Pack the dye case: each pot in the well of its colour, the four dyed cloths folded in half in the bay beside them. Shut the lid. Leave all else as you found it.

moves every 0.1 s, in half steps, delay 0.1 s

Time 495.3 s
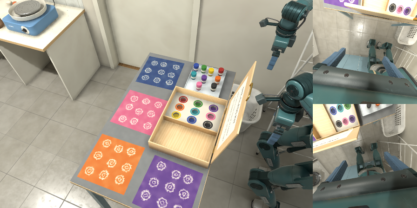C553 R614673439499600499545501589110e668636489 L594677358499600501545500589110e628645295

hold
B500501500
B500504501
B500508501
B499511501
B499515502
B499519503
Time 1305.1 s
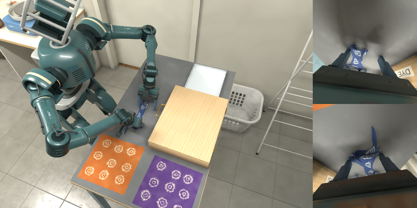C553 R460770428516589542406501535081e400695357 L474769452484589457594500466081e479716551

hold
L511558524
hold
hold
L511556524
hold
hold
L511558524
hold
hold
L511556524
hold
hold
L511558524
hold
hold
L511556524
hold
hold
L511558524
hold
hold
L511556524
hold
hold
L511558524
hold
hold
L511556524
hold
hold
L511558524
hold
hold
L511556524
hold
L511558524
hold
hold
L511556524
hold
hold
L511558524
hold
hold
L511556524
hold
hold
L511558524
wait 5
R500550473490506512500
R500550473491508510500
hold
R498550474
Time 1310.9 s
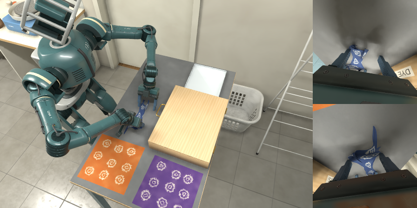C553 R460770428517589542407501536082e400695357 L474769452484589457594500466081e479717551

hold
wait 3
R499550475489506509500
R499550475488506511503
R499550475489504509500
R500550473491504508507
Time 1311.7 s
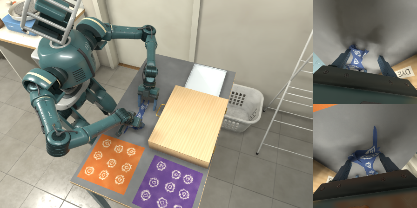C553 R460770428516590540407501536082e400695358 L474769452484589457594500466081e479717551

hold
R502550473491504510512
hold
R493548481489500507505
R495548482 L511556524
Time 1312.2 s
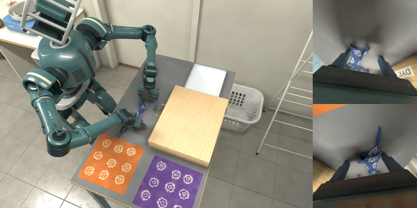C553 R461770426516590540407500538095e400695358 L474769452484589457594500465081e479716551

R495550482
hold
hold
hold
hold
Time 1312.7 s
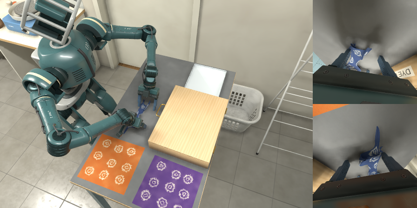C553 R461770426516590540407500538095e401695358 L474769452484589457594500465082e479716551

hold
hold
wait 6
R495552482
R495550482
hold
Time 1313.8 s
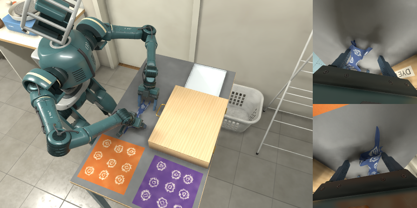C553 R461770426516590540407500538095e401695358 L474769452484589457594500465082e479716551

hold
hold
hold
hold
hold
hold
hold
hold
hold
hold
R495552482
hold
R495550482
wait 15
R495552482
hold
R495550482
hold
R495550482492500506510
hold
hold
hold
hold
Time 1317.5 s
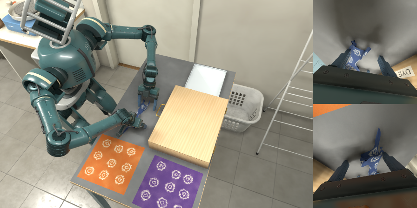C553 R461770426516590540407500537100e400695358 L474769452484589457594500465082e479716551

hold
R497548482
hold
hold
hold
R497550482
hold
hold
R497548482
hold
hold
R497550482
hold
hold
R497548482
hold
hold
R497550482
hold
hold
R497548482
hold
hold
R497550482
hold
hold
R497548482
hold
hold
R497550482
hold
hold
R497548482
hold
hold
R497550482
hold
hold
R497548482
hold
hold
R497550482
hold
hold
R497548482
R497548482492502506506
hold
R497550482
hold
hold
hold
R497548482
hold
hold
hold
R499550483
hold
hold
R497548482
hold
hold
hold
R499550483
hold
hold
R497548482
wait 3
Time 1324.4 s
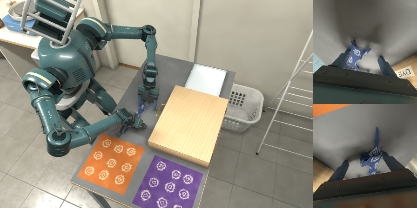C553 R461770426516591539407500537100e401695358 L474769452484589457594500465082e479716551

R499550483
hold
hold
R497548482
hold
hold
hold
R499550483
hold
hold
R497548482
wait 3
R499550483
hold
hold
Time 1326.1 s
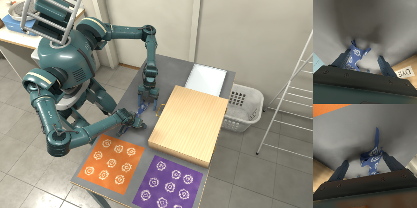C553 R461770426516591539407500537100e401695358 L474769452484589457594500465082e479716551

hold
R497548482
hold
hold
hold
R499550483
hold
hold
hold
R497548482
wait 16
R498550485 L511556520
R498550487 L510556516
R499550491 L507556511
R498550493 L505556504513502493500
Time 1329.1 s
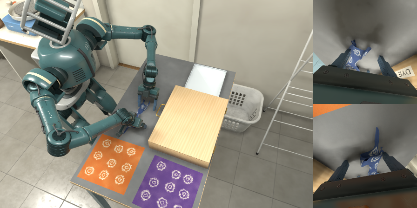C553 R461770426515591539407500538100e401695358 L474769452484589458594500465081e479716550

R499550497 L504556501
R498548499 L503556499
R498544499 L503552497
R500538500 L503546497
R501528498 L503534497
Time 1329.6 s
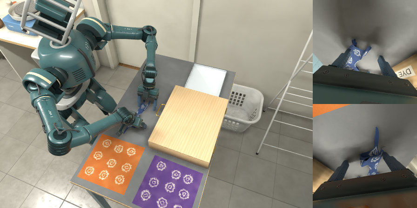C553 R461770426515592537407500538102e401695358 L474769452486591461594500465081e480716548

R501514498 L503520497
R501500498 L503506497
R503486497 L503492497
R503476499502500501500 L503480497
R498476499500500500460 L499474497498500499469
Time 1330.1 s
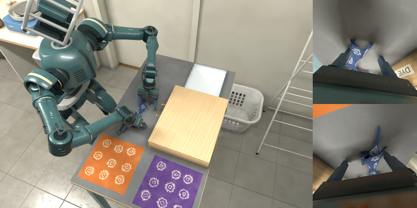C553 R461768426514592536408499538106e401694358 L474768452486592463594500465082e480715548

R499486497498500499460 L499484502501500498500
R498496493497500501460 L501496509505502497500
R492500487495500503460 L499500516507502498500
R488498479492500504461 L499498523509502497500
R484496476491500503500 L499498529512502495500
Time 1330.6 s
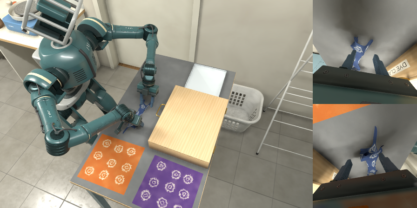C553 R460764424513593534408499538075e400691358 L474764454487593466593500464051e480712548

R482496476491502503500 L499498531513504493500
R482496476491502503500e489482496 L499496531513504493500
R483496474491500503500 L499496531512502495500
R486496477491500503500 L499498529512502495500
R488496479492500504500 L498498527512504495500
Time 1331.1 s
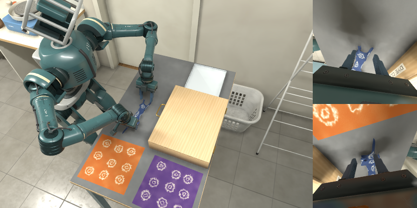C553 R455763417511596525408500539050e396687356 L474762462492597477592499462051e481709550

R488498484492500504500 L500498521509502497500
R490498486 L499498516507502498500
R494500492497502501500 L501500511505502497500
R497500495497502501500 L500500506
hold
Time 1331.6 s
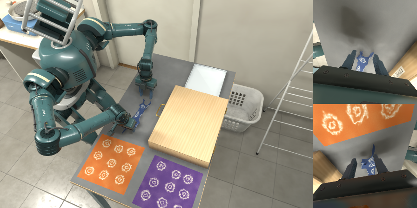C553 R453762414509597521408500540050e394686355 L474762467495599484591499460051e481707551

L499502502
hold
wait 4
L497500501
hold
hold
